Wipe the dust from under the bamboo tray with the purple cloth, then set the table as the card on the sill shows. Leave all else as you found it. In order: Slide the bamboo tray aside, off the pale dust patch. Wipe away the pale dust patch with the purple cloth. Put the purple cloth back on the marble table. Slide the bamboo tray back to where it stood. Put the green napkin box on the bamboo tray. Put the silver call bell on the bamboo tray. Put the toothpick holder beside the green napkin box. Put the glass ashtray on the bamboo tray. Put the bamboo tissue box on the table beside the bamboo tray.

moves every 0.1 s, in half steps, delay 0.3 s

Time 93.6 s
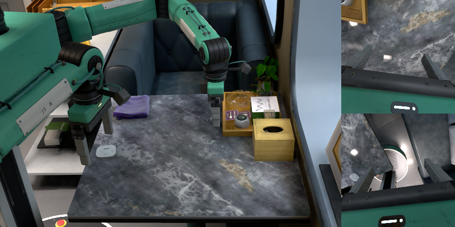C532 R446649460500600501469501405110e387614390 L520689549500600500490500401110e486624636

hold
hold
hold
hold
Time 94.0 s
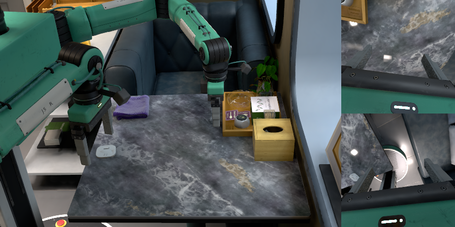C532 R446649460500600501469501405110e387614390 L520689549500600500490500401110e486624636

done
